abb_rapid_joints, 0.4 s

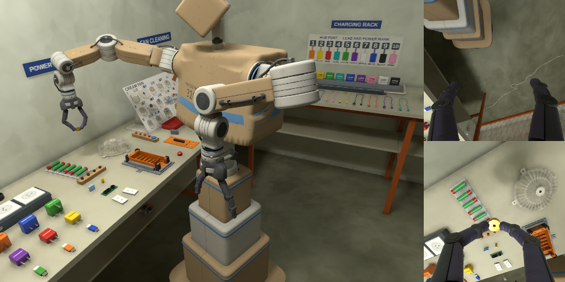R joints 116 57 -135 64 -75 22 -77, 390 -575 1048, 0 0 -100, -99 16 0, 17, tips 0 -17 145, 0 16 145. L joints 114 43 -116 128 -72 8 82, 314 277 1049, 1 0 -100, 0 100 0, 126, tips 0 75 146, 0 -74 147. Torso joints 614. Base. Camera 761 778 1587, -59 -66 -46, -73 68 -4
T_ROB_R: MoveAbsJ [116.4,57.2,-135.2,63.7,-75.0,22.3,-76.6], vmax, fine, tool0;
T_ROB_R: g_MoveTo 17.2;
T_ROB_R: Set_thumb [0.0,-17.4,144.7];
T_ROB_R: Set_index [0.0,16.4,145.4];
T_ROB_L: MoveAbsJ [114.5,43.1,-115.8,128.2,-72.1,7.9,82.4], vmax, fine, tool0;
T_ROB_L: g_MoveTo 126.1;
T_ROB_L: Set_thumb [0.0,74.6,146.0];
T_ROB_L: Set_index [0.0,-74.0,146.6];
Set_torso [613.9];
Set_base [0.0,0.0,0.0];

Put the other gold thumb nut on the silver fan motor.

T_ROB_R: MoveAbsJ [116.4,57.1,-135.2,63.7,-75.0,22.3,-76.6], vmax, fine, tool0;
T_ROB_R: g_MoveTo 2.3;
T_ROB_R: Set_thumb [0.0,-6.6,140.8];
T_ROB_R: Set_index [0.0,0.3,139.3];
T_ROB_L: MoveAbsJ [114.4,43.1,-115.8,128.0,-72.1,7.8,82.2], vmax, fine, tool0;
Set_base [-106.9,52.4,-8.2];
